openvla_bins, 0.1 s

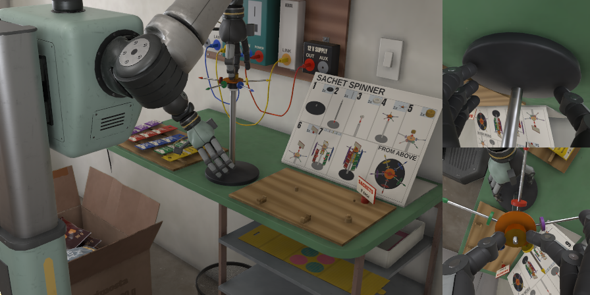R 34 -211 1527, 2 93 36, 25 -35 90, 22, tips 0 -22 145, 23 81 143, 0 18 146, -23 81 144. L 9 46 1627, 61 76 22, -1 -27 96, 95, tips 0 57 145, 23 -55 146, 0 -55 147, -23 -55 147. Base. Camera 682, 0 -93 -37

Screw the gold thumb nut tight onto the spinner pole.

128 128 128 129 157 139 15 128 130 128 128 127 129 128 125 127 128 127 129 128 128 128 128 128 128 191 128 128 128 128 128 128 128 128 128 128 128 128 128 128 128
